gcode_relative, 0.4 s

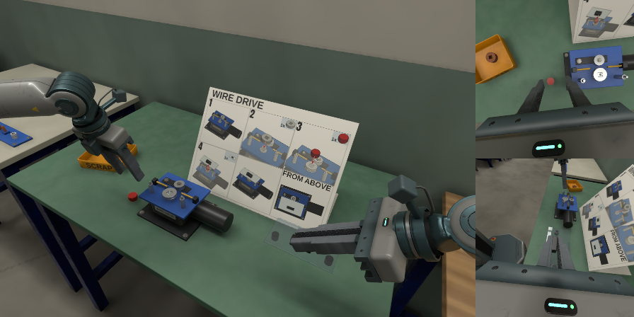R 482 -392 1027, 26 76 -60, 95 -32 -1, 13. L 666 52 959, 27 -11 -96, -28 -96 3, 56. Base. Camera 142 -337 1445, 79 15 -60, 19 -98 2

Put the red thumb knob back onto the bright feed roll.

T1 G91 G1 X0.0 Y0.0 Z0.0 A0.0 B0.0 C0.0 S0.4
T2 G91 G1 X4.7 Y10.4 Z-43.7 A4.3 B11.2 C3.6 S55.7
